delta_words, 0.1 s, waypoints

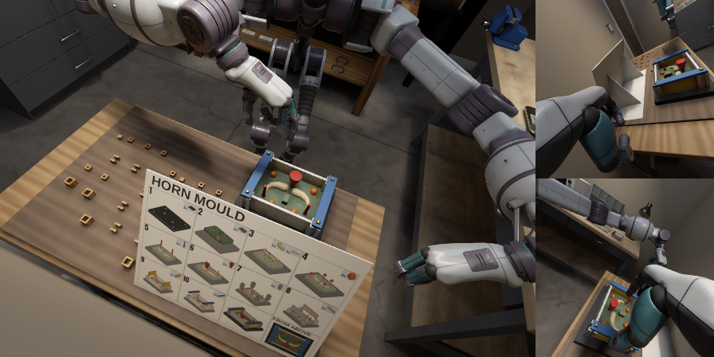R 62 460 459, 10 99 -3, 89 -10 -44, 60, tips 23 4 154, 21 114 155, 9 54 93. L 371 539 147, -14 99 0, 99 14 10, 8, tips 24 -38 133, 26 -79 135, 9 -54 93. Base. Camera 1494, 11 82 56, 99 -13 0

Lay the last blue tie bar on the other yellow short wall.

R left 67 down 5 away 47 tipaway 1 open 20t498483499i500514499m500500500 L right 0 ccw 1t500501500i500500500m500500500 B500500500
